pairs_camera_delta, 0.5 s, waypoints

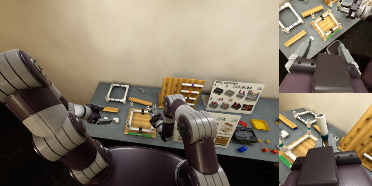R 89 141 870, -35 -54 76, 80 -60 -5, 20. L -198 126 665, 49 22 84, 59 63 -51, 94. Base. Camera 985, 0 -63 -78

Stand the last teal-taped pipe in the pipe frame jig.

R: position x=+43 y=+49 z=+10 rotation rx=-4.6 ry=-10.6 rz=+17.4 grip=-20 | L: position x=+0 y=+0 z=+0 rotation rx=+0.1 ry=+0.0 rz=+0.0 | base forward=+0 left=+0 turn_left=+0.0
